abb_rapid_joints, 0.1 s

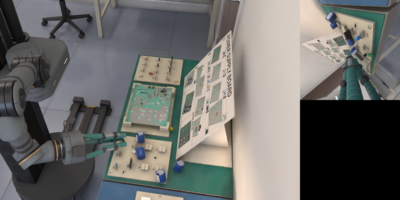R joints 57 17 54 134 52 86 -132, 460 -224 872, 82 51 -27, -15 -27 -95, 20. Torso joints 670. Base. Camera 655 -861 1775, -10 67 -73, 99 15 0
MoveAbsJ [56.8,16.6,54.2,134.1,52.0,85.8,-131.8], vmax, fine, tool0;
g_MoveTo 20.0;
Set_torso [670.4];
Set_base [0.0,0.0,0.0];

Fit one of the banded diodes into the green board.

MoveAbsJ [51.6,17.6,46.2,140.6,59.3,77.7,-132.5], vmax, fine, tool0;
g_MoveTo 18.6;
